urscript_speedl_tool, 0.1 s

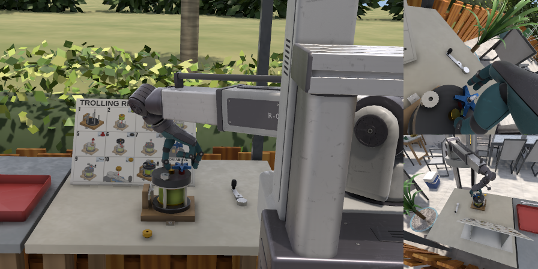R -44 471 1255, 0 100 0, 95 0 31, 64, tips 15 8 122, 23 87 123, 6 87 123, -8 31 78, -18 32 69. Base. Camera 621, 1 29 96, 100 -3 0

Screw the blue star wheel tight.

speedl(in_tool([0.000, 0.000, 0.000, -0.01, 0.00, -0.13]), a=5)
rq_move(79)
set_thumb([0.000, 0.000, 0.000])
set_index([0.000, 0.000, 0.000])
set_middle([0.000, 0.000, 0.000])
set_ring([0.000, 0.000, 0.000])
set_little([0.000, 0.000, 0.000])
set_base([0.000, 0.000, 0.00])
